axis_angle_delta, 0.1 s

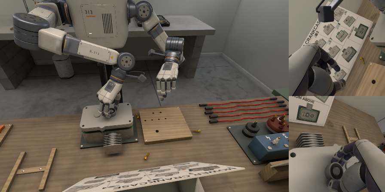R 511 28 132, -4 -7 -100, 74 -68 2, 31, tips 15 22 124, 25 69 125, 5 69 126, -10 43 55, -22 42 51. L 521 249 203, 34 2 -94, -77 57 -27, 9, tips 15 -30 124, 15 -64 125, 6 -44 74, -10 -40 66, -21 -39 59. Base. Camera 991 80 604, -76 14 -63, 16 99 3

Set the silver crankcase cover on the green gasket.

right position: -0.1 0.1 -0.4; rotation: -0.79 -0.54 0.29 0.1; gripper: 1.6; thumb: 0.3 3.4 -1.2; index: -0.3 -1.8 -0.6; middle: 0.0 -1.8 -0.7; ring: 0.0 0.0 0.0; little: 0.0 0.0 0.0
left position: -0.1 0.0 0.0; gripper: 0.9; thumb: 0.0 0.1 0.0; index: 0.0 0.0 0.0; middle: 0.0 0.0 0.0; ring: 0.0 0.0 0.0; little: 0.0 0.0 0.0
base: 0.0 0.0 0.0
